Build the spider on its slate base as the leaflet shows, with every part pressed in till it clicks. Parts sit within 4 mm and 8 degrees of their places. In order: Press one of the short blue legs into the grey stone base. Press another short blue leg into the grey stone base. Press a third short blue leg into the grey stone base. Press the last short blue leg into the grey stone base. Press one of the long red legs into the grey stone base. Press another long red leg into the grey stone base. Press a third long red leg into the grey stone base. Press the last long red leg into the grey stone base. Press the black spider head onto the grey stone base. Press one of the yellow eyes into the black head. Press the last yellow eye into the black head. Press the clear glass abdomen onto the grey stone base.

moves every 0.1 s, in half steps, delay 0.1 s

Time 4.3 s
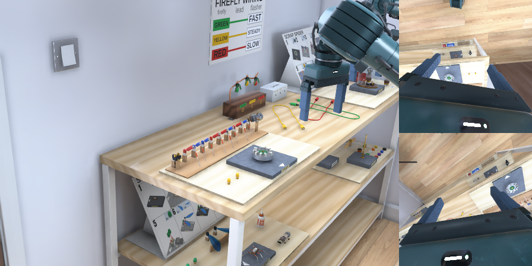C522 R627586596500600500417500445110e702542599 L578594529500600499417499444110e565529456

hold
R500496500 L500496500
R500484500e500484500 L500484500e500484500
R500466500e500466500 L500466500e500466500
R500452500e500454500 L500452500e500454500
R500446500e499452499 L500446500e501452499
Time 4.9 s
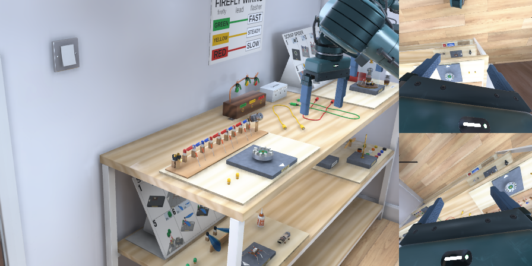C522 R628579596500600500417500445110e702536599 L578588529499600499417499444110e565523455

R500448500e499452499 L500448500e501454499
R500454500e500456500 L500454500e500456500
R500458500e500456500 L500458500e500456500
R500458500e500456500 L500458500e500456500
R500458500e500456500 L500458500e500456500
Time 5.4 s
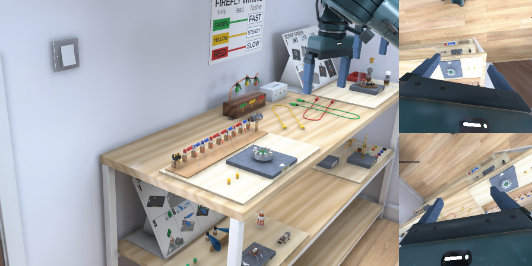C522 R628567596500600500417500445110e702524599 L578575529500600499417499444110e566512455

R500460500e500458500 L500460500e499458501
R500470500e500462503 L500470500e497460503
R500484500 L500484500
hold
hold
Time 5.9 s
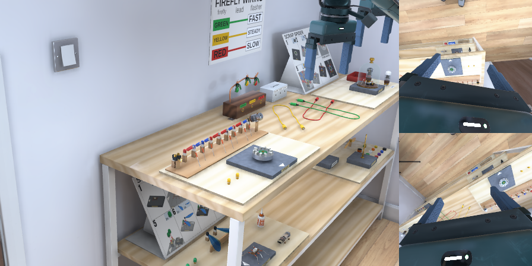C522 R628561596500600500417500445110e702517599 L578569529500600499417499444110e565504456

hold
hold
hold
B501502501
B503505504
B507509508
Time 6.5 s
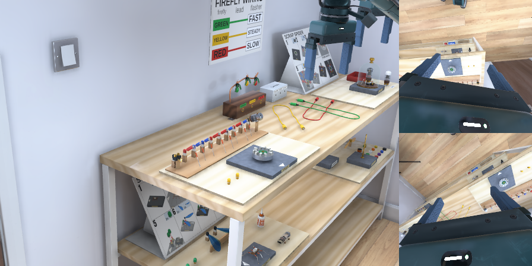C522 R627561596500600500417500445110e700517599 L578569529499600499417499444110e565504455

B510513512
B512518516
B515522519
R499500498 B517526522
B520529525
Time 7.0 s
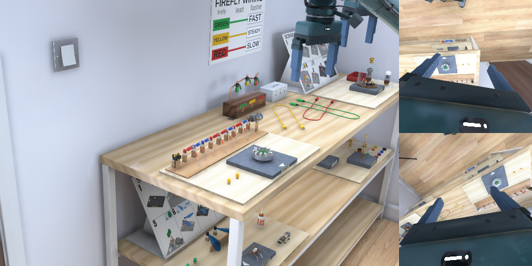C522 R611560593500600500420500440110e682517600 L565569523499600499420499440110e555504448

B521531528
B523534530
B524536532
B526538533
B526539534
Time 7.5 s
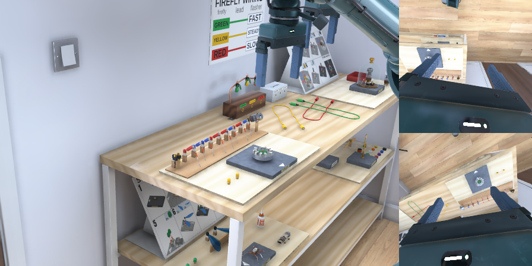C522 R579561584500600500427500432110e648517598 L541569509500600499427499432110e538504433

B527540535
B527541535
B527541535
B526540535
B526539534
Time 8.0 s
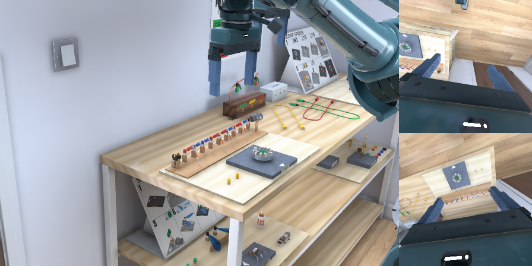C522 R542561569500600500436500423110e608517592 L514569490500600499436499423110e521504414

B525537532
B523535530
B522532529
B520530526
B518526523
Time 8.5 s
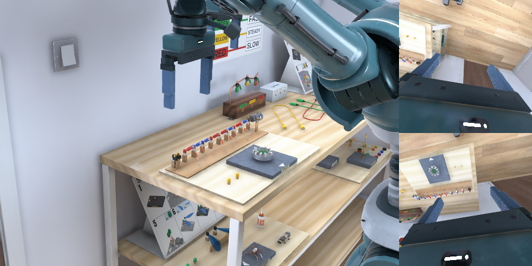C522 R512561551500600500445500417110e576517582 L493569470500600499446499416110e509504396

B516523520
B513519517
B510515513
B508511510
B505507506
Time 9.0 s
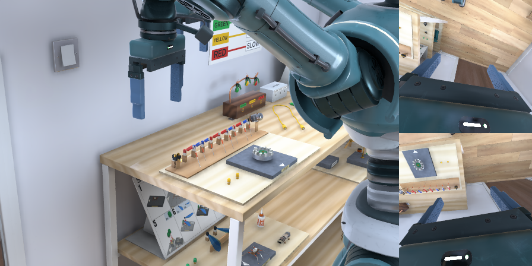C522 R495561540500600500450500413110e559517576 L482569458500600499451499413110e503504386

hold
hold
hold
hold
hold
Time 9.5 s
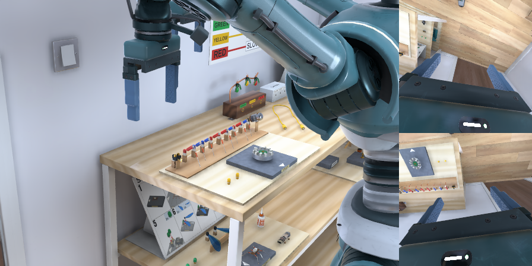C522 R494561539500600500451500413110e558517575 L481569457500600499451499413110e503504386

hold
hold
hold
E490501
E467502
E433504
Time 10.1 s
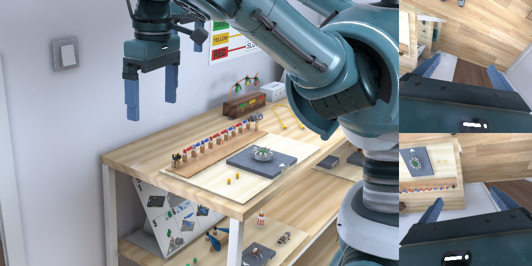C522 R494561539500600500451500413110e558517575 L481569456500600499451499413110e503504385

E400506
E376507
E368507
E376507
E401506
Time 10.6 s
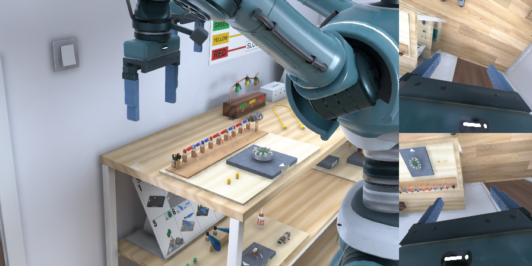C522 R494561539500600500451500413110e558517575 L481569456500600499451499413110e503504385

E437504
hold
hold
hold
hold
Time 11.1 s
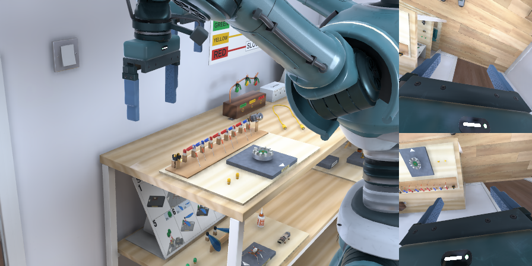C522 R494561539500600500451500413110e558517575 L481569456500600499451499413110e503504385

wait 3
R500502500500502500500
R499504502500506500500
R498508504498512499500e500510504
R497512505497518501500e497522510
R498516508497526501500e498528513
R497522510496532500500e498530513
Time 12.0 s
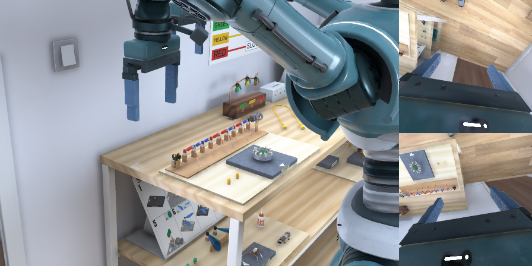C522 R493563540499600499442499418110e558521577 L481569456500600499451499413110e503504385

R497526512496538500500e501540516
R498530514496546500500e500546518
R498534519494554499500e504550520
R498536523494560499500e505554518
R498540528494564499500e508560520
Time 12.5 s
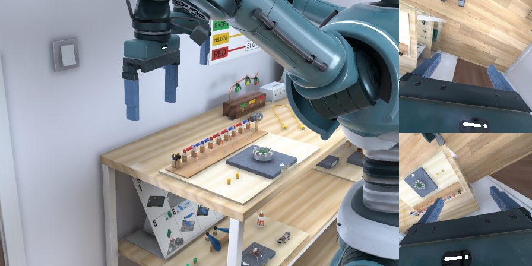C522 R493570544498600494414496449110e559533581 L481569456500600499451499413110e503504385

R499544530494570499500e512562521
R501548534493576497500e513568520
R504552538493580497500e520568519
R506554543494584495500e523570516 Le502506501
R510552547494586495500e526566515
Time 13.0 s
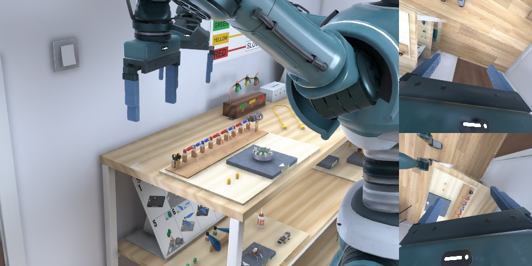C522 R493583553495599490401497514110e563550586 L481569456500600499451499413110e503505385

R516554550495588493500e531566513
R519560553495590491500e535568510
R522558555495592491500e536564508
R526558557497590492500e539560508
R530554557500588491500e539554506
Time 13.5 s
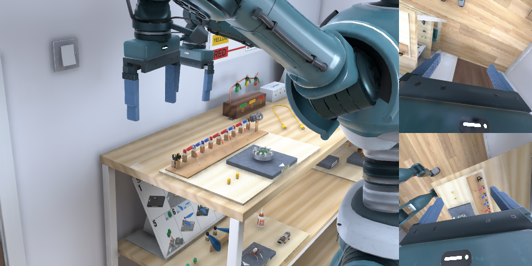C522 R498597566494599490442505581110e572567589 L480569456500600499451499413110e503504385

R533552556500586491500e537550502
R536552555500582491500e541548502
R539548552502576492500e539542501
R538544550504570491500e538534500
R536538544503564493500e534530499
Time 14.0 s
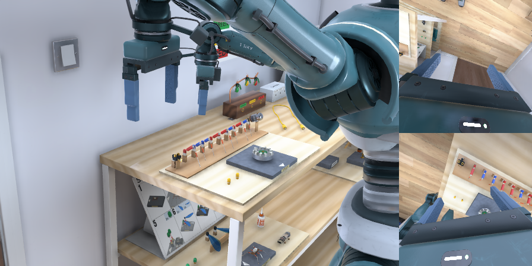C522 R508611580495600494513506599110e582579589 L481569457500600499451499413110e503504385

R536534540505556494500e532528498
R533528534505548494500e528522498
R526524528504540495500e522516500
R522518524504532497500e518512500
R516512517504522497500
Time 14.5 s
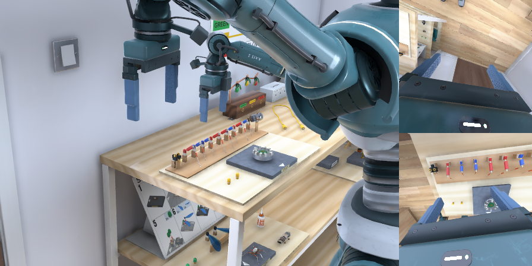C522 R516619590499600499555501583110e589584589 L481569456500600499451499413110e503504385

R509508509501514498500
hold
R502500501
hold
hold
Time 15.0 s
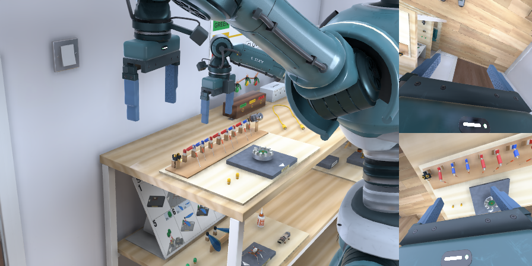C522 R518620591500600500562500578110e590585589 L481569456500600499451499413110e503504385

R498500499500500500460
R496500500500500500460e496494503
R489500499500498500460e493486505
R484500501500498500460e487484505
R479500501500500500460
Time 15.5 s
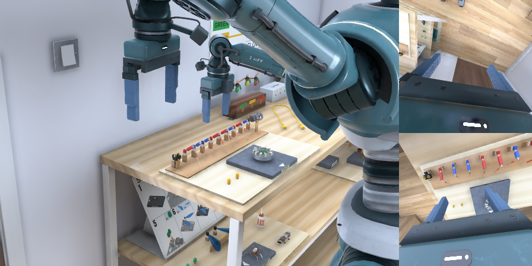C522 R516620591500600500562500579078e589582590 L481569456500600499451499413110e503504386

R478502500500500500460
R476508499500498500460
R477518502500498500462
R477534502
R477546502
